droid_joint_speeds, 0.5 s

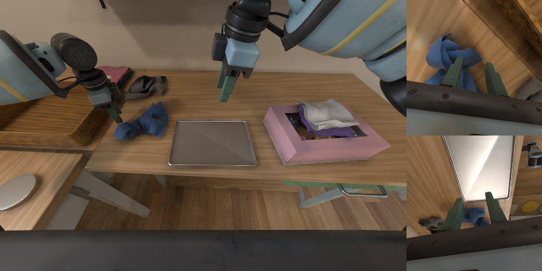R joints 129 22 -72 95 98 -100 -18, 503 -49 202, 9 15 -98, -99 -4 -9, 40. L joints 127 49 -96 89 95 -90 -25, 564 310 57, -1 -1 -100, 91 42 -1, 40. Torso joints 366. Base. Head 0 52. Camera 203 0 400, 62 0 -79, 0 -100 0

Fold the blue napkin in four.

[0.00, 0.00, 0.00, 0.00, 0.00, 0.00, 0.00, 0.63, -0.12, -0.02, -0.02, -0.03, -0.07, 0.11, 0.14, 0.63, 0.000, 0.000, 0.000, 0.000, 0.00, 0.00]
